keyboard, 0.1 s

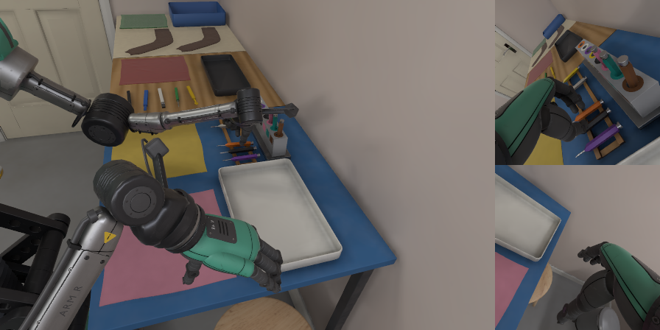R -6 419 253, 0 100 0, 98 0 17, 96, tips 15 -12 123, 21 106 124, 4 106 125, -13 107 122, -28 104 102. L 8 508 724, -7 98 17, 14 18 -97, 19, tips 15 -30 125, 24 -64 125, 7 -63 125, -9 -40 66, -21 -39 59. Base. Camera 1349, 3 64 76, 100 -5 0

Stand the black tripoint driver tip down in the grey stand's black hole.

L> f1 s1 j1
